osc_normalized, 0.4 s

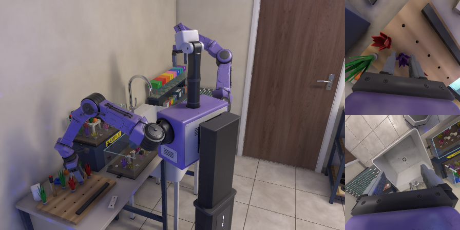R 474 -347 538, 0 0 -100, 0 100 0, 94. L 476 426 49, -14 -21 -97, -85 53 0, 37. Base. Camera -699 858 929, 66 -63 -41, -70 -72 -1

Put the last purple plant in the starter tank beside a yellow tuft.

[0.000, 0.000, 0.000, 0.000, 0.000, 0.000, -1.00, -0.036, -0.101, 0.487, 0.000, 0.000, 0.000, 0.30, 0.000, 0.000, 0.000]
